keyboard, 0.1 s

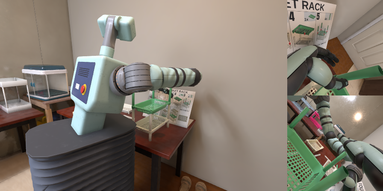R 168 200 1010, -44 88 16, -83 -47 31, 25, tips 47 87 62, 22 120 82, 4 129 86. L 201 244 1038, 15 21 -97, -80 -55 -24, 42, tips 12 -12 105, 20 -67 105, 5 -66 105. Base. Camera 1109, 0 24 97, 100 -2 0

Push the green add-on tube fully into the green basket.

R> a1 f3 s1 e1 L> r2 w3 e1
